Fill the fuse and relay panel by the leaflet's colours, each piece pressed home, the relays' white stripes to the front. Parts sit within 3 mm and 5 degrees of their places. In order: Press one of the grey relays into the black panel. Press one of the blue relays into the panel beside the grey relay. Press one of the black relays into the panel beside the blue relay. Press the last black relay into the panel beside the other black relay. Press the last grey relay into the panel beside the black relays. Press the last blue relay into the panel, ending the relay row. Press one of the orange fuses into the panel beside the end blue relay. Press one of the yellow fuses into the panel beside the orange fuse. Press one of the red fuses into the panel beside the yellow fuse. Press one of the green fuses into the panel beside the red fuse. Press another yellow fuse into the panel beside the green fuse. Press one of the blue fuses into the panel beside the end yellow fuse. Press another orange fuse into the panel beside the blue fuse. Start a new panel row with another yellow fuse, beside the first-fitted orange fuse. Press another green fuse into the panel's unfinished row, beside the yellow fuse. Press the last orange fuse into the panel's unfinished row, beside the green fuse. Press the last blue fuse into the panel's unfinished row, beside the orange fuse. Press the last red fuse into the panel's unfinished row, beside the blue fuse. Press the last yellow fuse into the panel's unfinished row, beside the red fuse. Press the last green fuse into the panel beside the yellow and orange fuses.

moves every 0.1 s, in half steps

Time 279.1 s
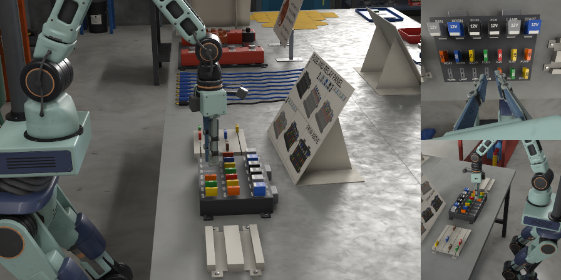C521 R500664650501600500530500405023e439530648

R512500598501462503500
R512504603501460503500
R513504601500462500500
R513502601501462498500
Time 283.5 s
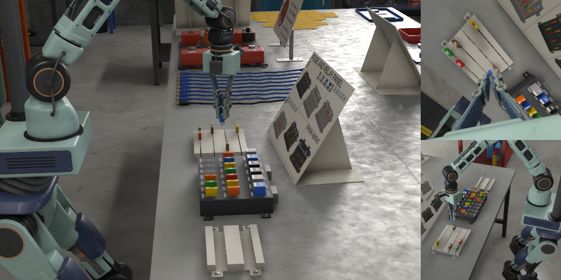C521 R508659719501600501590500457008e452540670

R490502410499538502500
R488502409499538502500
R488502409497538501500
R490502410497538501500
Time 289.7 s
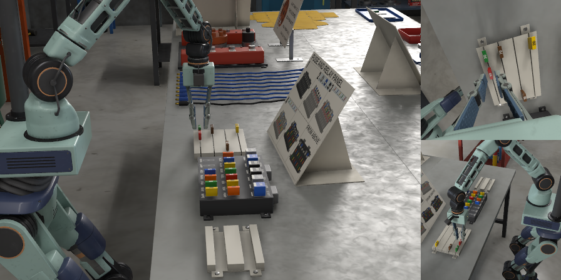C521 R491673740500600500600500502023e455547682

R500500500500498500500
hold
hold
R498516499
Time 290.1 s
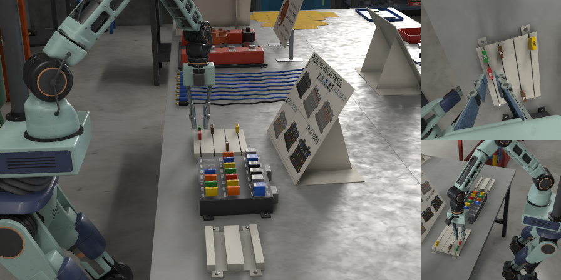C521 R491673740500600500600500503023e455547682

R500530500
R500534500
R500524500500502500477
R500514500
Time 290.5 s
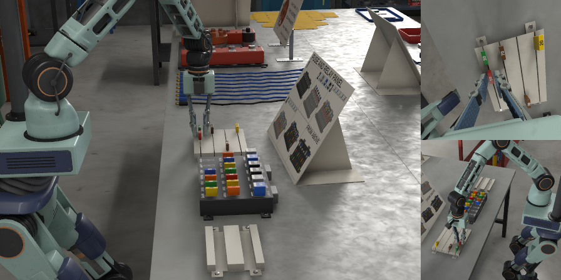C521 R491679740500600500600500502015e457550684

hold
hold
hold
hold
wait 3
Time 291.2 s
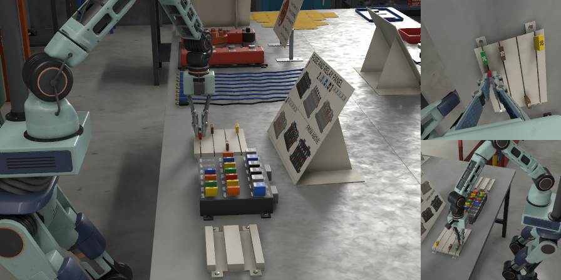C521 R491680740500600500600500502008e457550684

R500478500
R500454500501502498500
R499434497501512498500
R499428493500526500500
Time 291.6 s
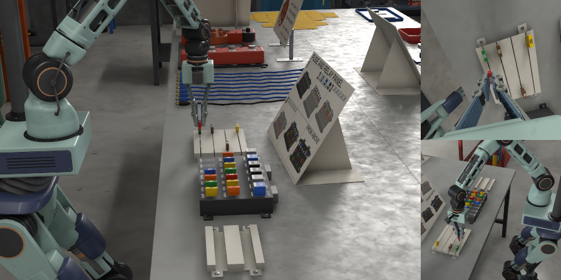C521 R491669739501600500600499495008e454545682

R504432477499534502500
R506446455499536502500
R508468436499538502500
R509488425500538500500
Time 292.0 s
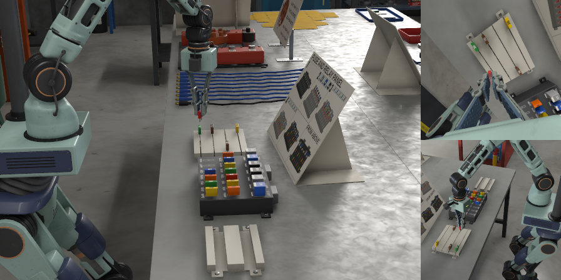C521 R492659728500600500595500467008e447538675

R511500422500540500500
R509502421499538502500
R509502421499538502500
R510502419499538502500
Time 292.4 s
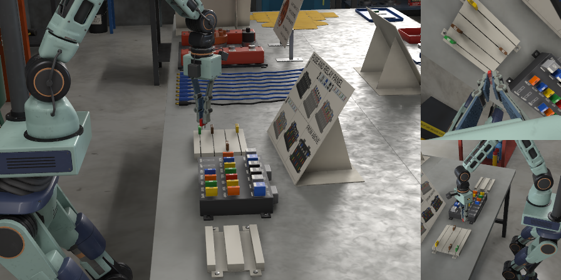C521 R495659711500600501581501441008e443533668

R510502419498538499500
R509502421498538499500
R511502422498538499500
R511502422499538502500
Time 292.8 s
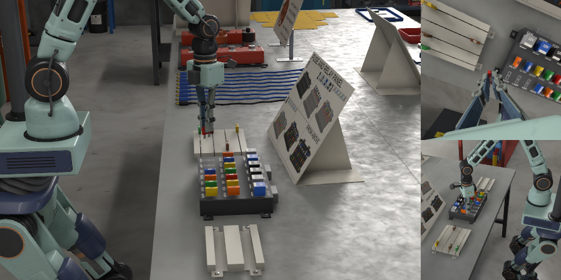C521 R497660693500600500560500420008e439531662

R509502421499538502500
R510502419498540499500
R510504419498540499500
R508504422500538500500
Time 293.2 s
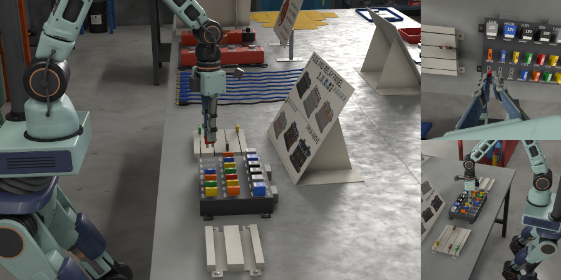C521 R499660675500600500534500406008e438529658

R506512423500538500500
R504524427498538499500
R498532446497534501500
R495532468499530502500
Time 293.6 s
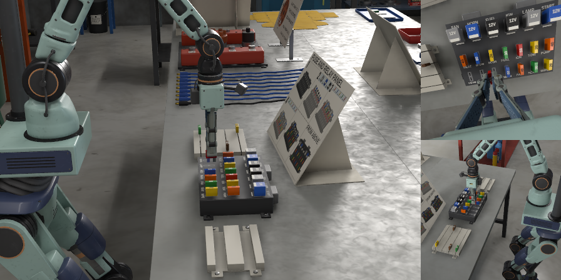C521 R499666662500600500507500400008e440530654

R494522485498518499500
R497508496
hold
hold
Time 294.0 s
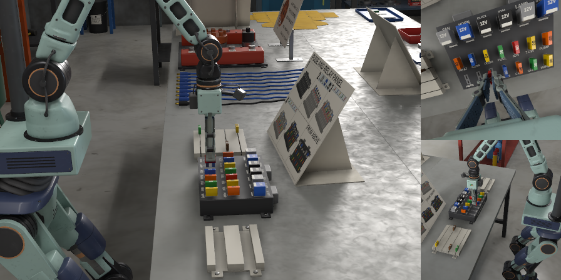C521 R499668661500600499502499400008e441531654

R499506497502500501500
R496514495
R497522496
R500524500
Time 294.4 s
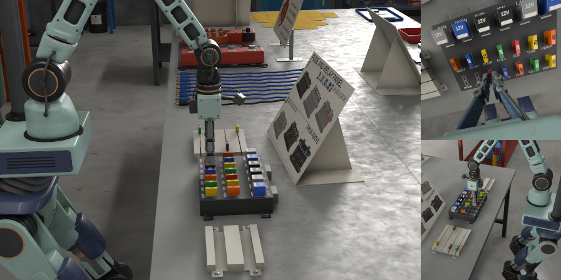C521 R498671660500600500502500400008e443532654

R500524500
R502526501
R502522501
R502520501
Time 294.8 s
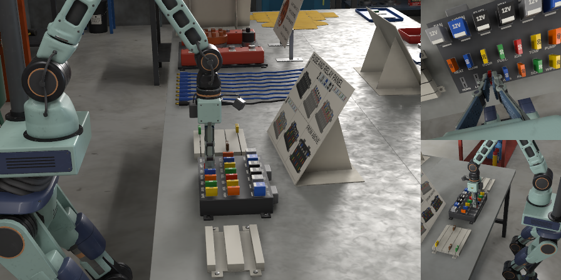C521 R498673660499600500502500400008e446533654

R502506501
R503500499
R503498499
hold
hold
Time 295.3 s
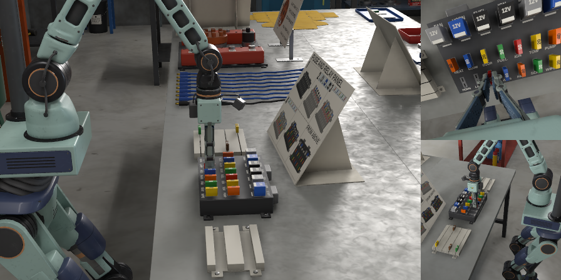C521 R498673660500600500502500400008e445533654

R502498501501500498515
hold
hold
hold
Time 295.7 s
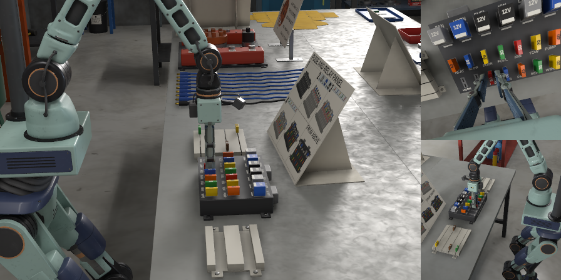C521 R498673660500600501502501400023e445533654

hold
hold
R500488500500492500500
R500468500500480500500
R503456515500470500500
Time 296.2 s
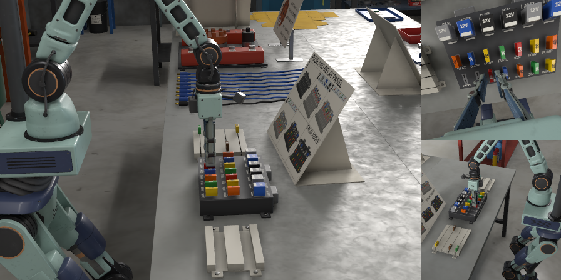C521 R498668660500600501512501401023e443532653

R511460543500464500500
R519472570500462500500
R522490585499462502500
R522500592500462500500
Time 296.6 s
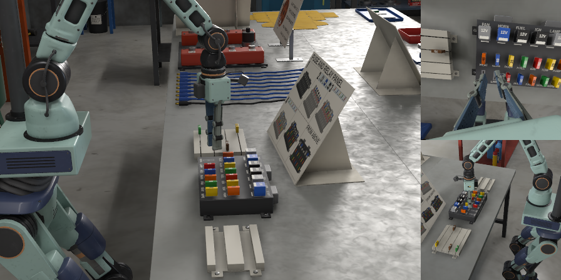C521 R502664676500600500540500408023e442531656

R523504595500462500500
R522502592500462500500
R522504592500460500500
R522504592501460498500
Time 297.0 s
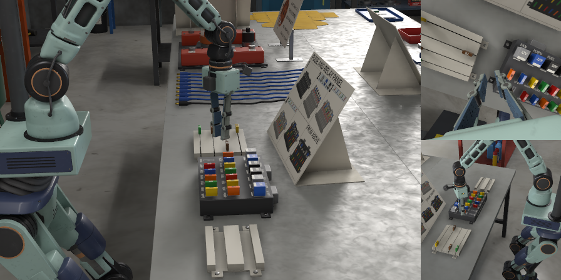C521 R507664696500600499565500424023e448536663

R521502594503462499500
R521502594503462499500
R524504593501462498500e534536530
R524504593501462498500
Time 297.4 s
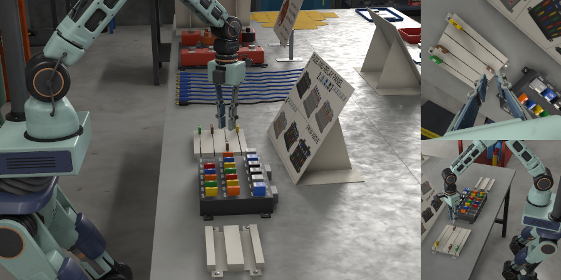C521 R512665717500600500584500446023e456543671

R522502592500462500500
R522504592500462500500
R521506594503462499500
R521512589503462499500
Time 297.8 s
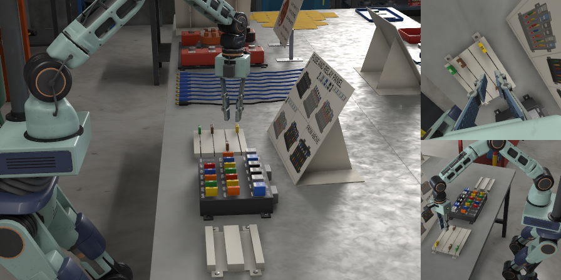C521 R517666738499600500596501473023e463554680

R522520588501462498500
R519528577501462498500
R512532552503466499500
R507524529503476499500
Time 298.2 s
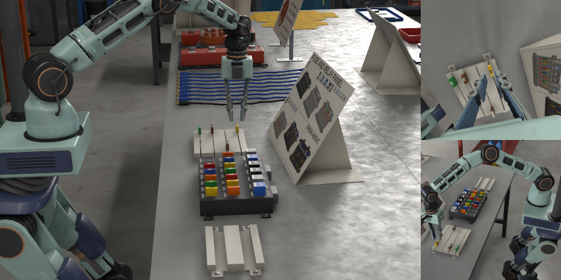C521 R520672752499600500600501500023e468567690

hold
R501502503501498498500
hold
hold
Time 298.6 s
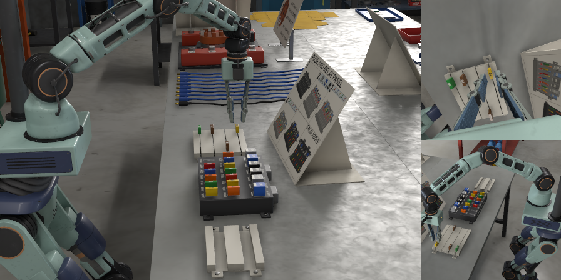C521 R521673753500600500600500502023e468569691

R500514500
R498528499
R499534502
R500526500500500500477
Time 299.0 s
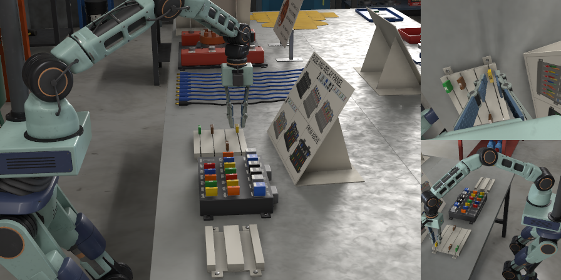C521 R521678753500600500600500502023e469571691

R500514500
hold
hold
R500500500
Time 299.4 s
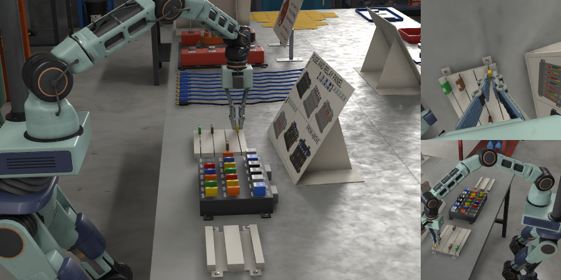C521 R521679753500600500600500502008e469572692

hold
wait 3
R500478500
R500454500500502500500
R499432497500514500500
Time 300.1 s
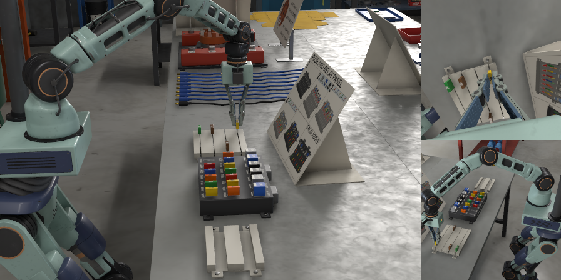C521 R521674753500600500600500502008e468569691

R498428492500526500500
R492432473500534500500
R489444450500538500500
R483466431499538502500
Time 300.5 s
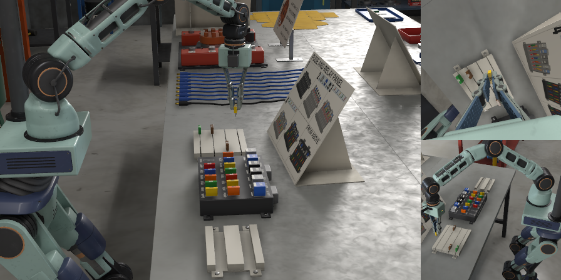C521 R519660747501600501598499478008e463558686

R480488420499538502500
R480500416499540502500
R478502415499540502500
R480502416499538502500
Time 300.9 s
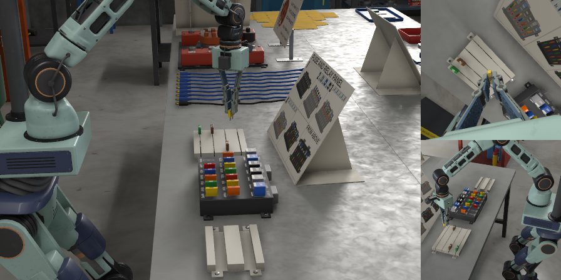C521 R515659729500600501587500450008e457547676

R479502418499538502500
R478502415499538502500
R478502415499538502500
R480502416497538501500
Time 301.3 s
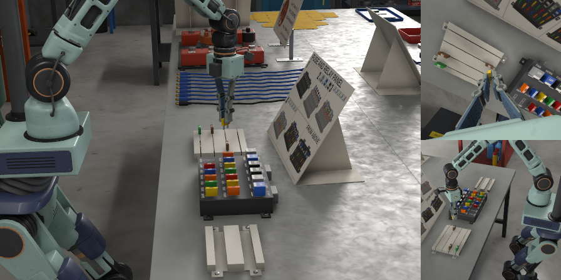C521 R510659710500600501569501427008e451539668

R480502416497538501500
R479502418500538500500
R479502418500538500500
R478502415499538502500
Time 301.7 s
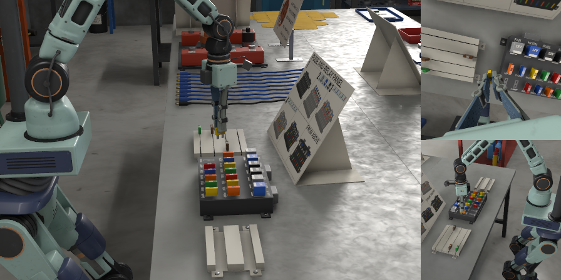C521 R505660692501600501544500410008e444533662

R477506417499538502500
R478514419499538502500
R476524427499538502500
R481530448498536499500
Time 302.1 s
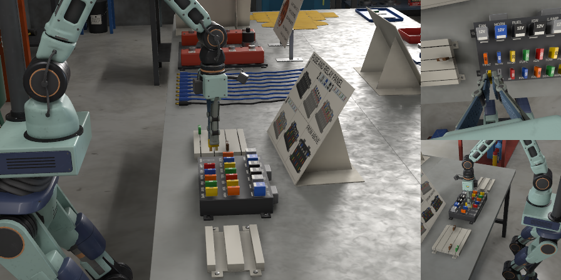C521 R500663674500600501516501401008e440531657

R485532469498530499500
R492520486497516501500
hold
R500500500500500500500
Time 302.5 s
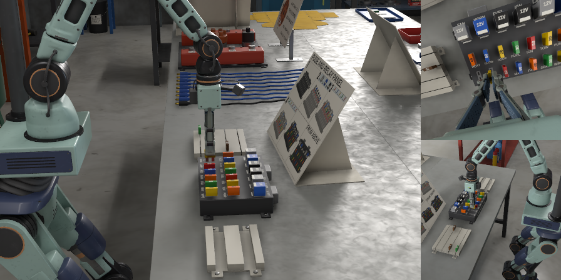C521 R498667670500600500502500400008e441531657

hold
R500502500
R497508496
R496518495
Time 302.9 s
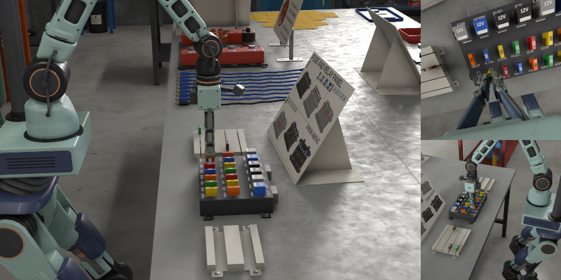C521 R498668670500600500502500400008e442532657

R497524496
R500524500
R502524501
R503526499
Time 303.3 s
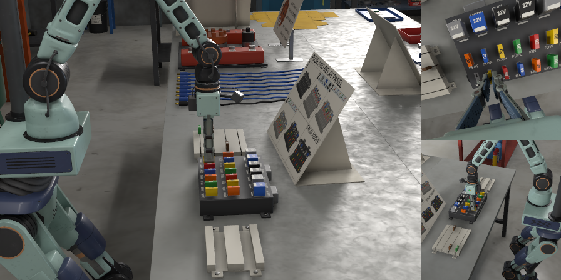C521 R498672670500600500502500400008e445533657

R503524499
hold
R503510499
R502502501
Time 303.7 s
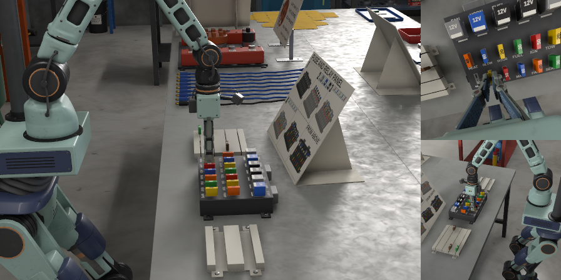C521 R498673669500600500502500400008e445534657

R502500501
hold
hold
R503500499500500500515
hold
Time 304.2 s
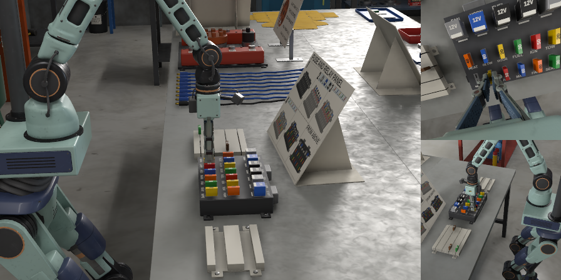C521 R498673669500600500502500400009e445534657

hold
hold
R498488499500494500500
R500468500500480500500
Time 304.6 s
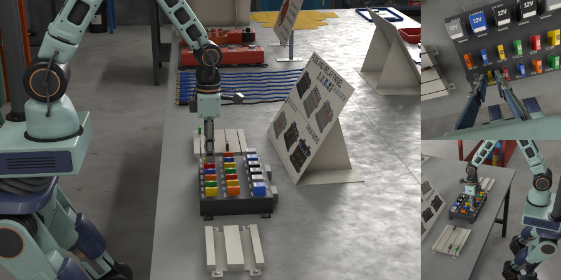C521 R498672669500600500504500400023e445533657

R498458515500470500500
R496458541500464500500
R494472565500460500500
R492490576500460500500
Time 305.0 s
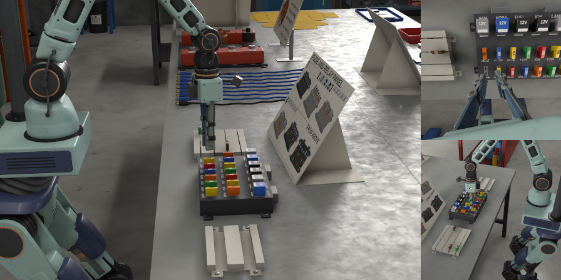C521 R497664677500600500530500405023e439530658

R492500580500462500500
R493502583500462500500
R493502583502460501500
R494504581502462501500
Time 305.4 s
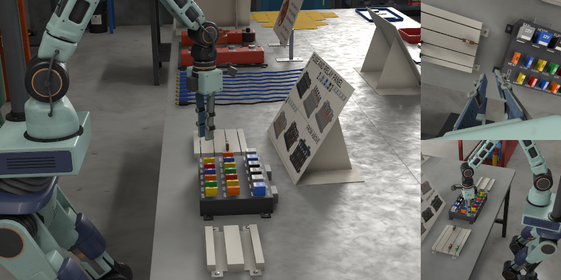C521 R496664696500600500557500418023e442532663

R492504580500462500500
R493502583500462500500
R493502583502462501500
R494504581503462499500
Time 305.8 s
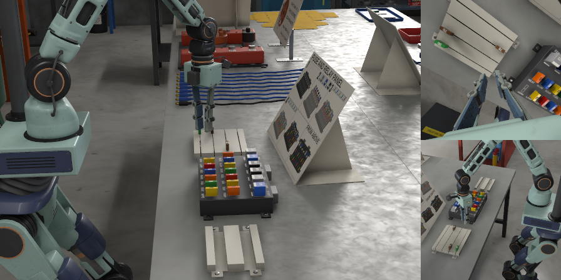C521 R494665714500600500578500438023e446536670

R492504580501462498500
R493502583500460500500
R493504583500460500500
R494508581503462499500
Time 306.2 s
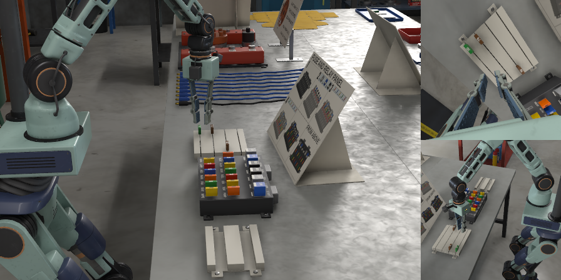C521 R493665732500600499593500463023e450541678

R492512580503462499500
R494520577500462500500
R495526568500464500500
R495530550503466499500
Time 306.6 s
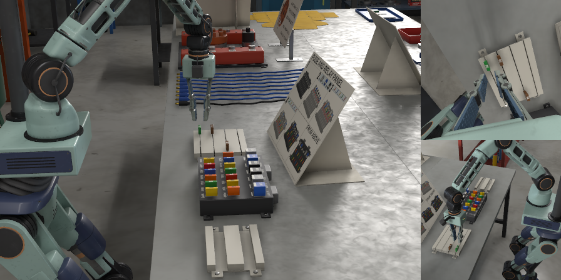C521 R491670749500600499600500492023e455549687

R496524528503474499500
R499512511
hold
hold
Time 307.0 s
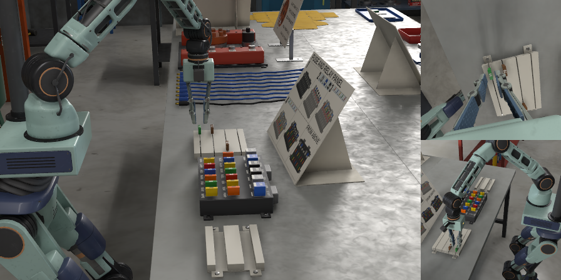C521 R491673752500600500600500503023e457552689

hold
hold
R500514500
R498528499
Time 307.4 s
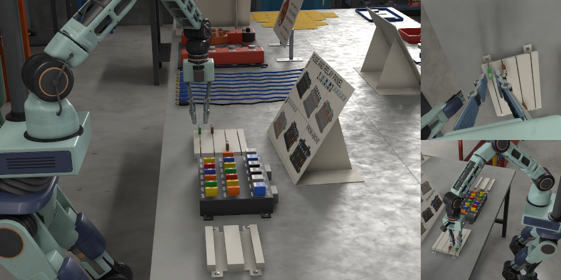C521 R491674752500600500600500503023e457553689

R498532499
R500526500500500500477e512514502
R500514500
hold
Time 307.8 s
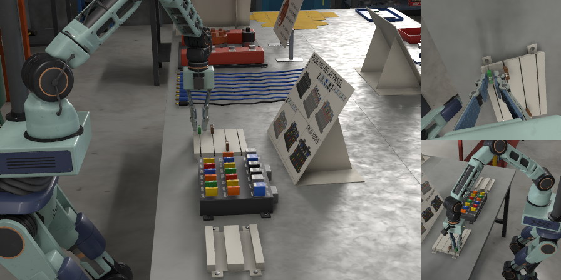C521 R491679752500600500600500503012e459555690

hold
hold
R500478500
R500454500500502500500
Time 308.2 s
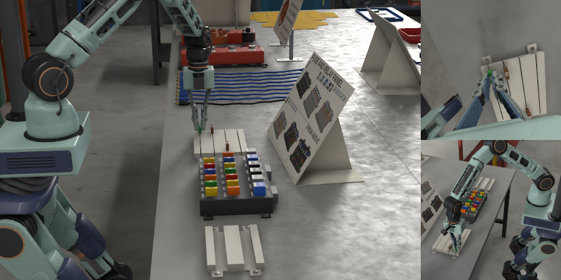C521 R491678752500600500600500503008e458554689

R499436497500514500500
R500432496500526500500
R502434480500534500500
R504446463500538500500
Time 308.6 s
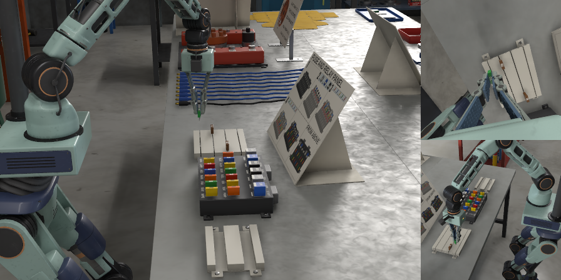C521 R491663750501600501599499486008e453546685

R507466447499538502500
R510484432499538502500
R511496426499538502500
R511500426500540500500
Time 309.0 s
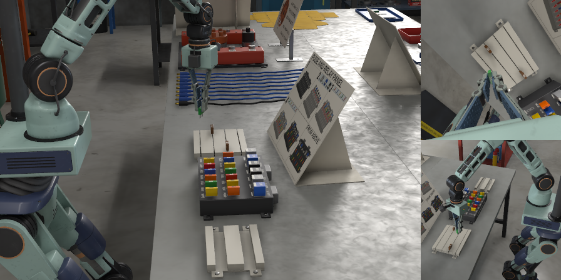C521 R493658736500600501591500458008e448540678

R510502428498540499500
R511502426497538501500
R509502425499538502500
R509502425500538500500
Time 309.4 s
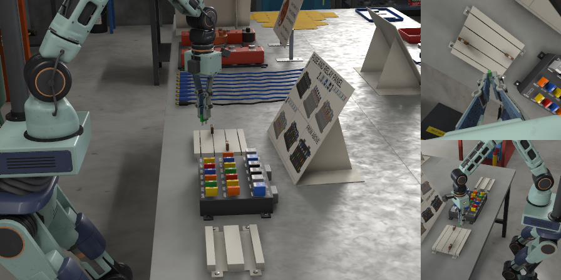C521 R495659720500600501574500433008e444535671

R511502426498538499500
R511502426497538501500
R510502428499538502500
R508504427500538500500
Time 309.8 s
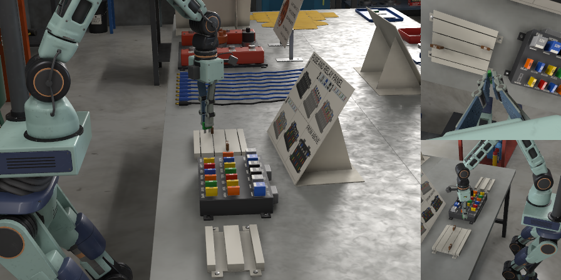C521 R497659704500600500551500414008e442532666

R509504425500540500500
R511504426498540499500
R507512429497538501500
R502522435500536500500
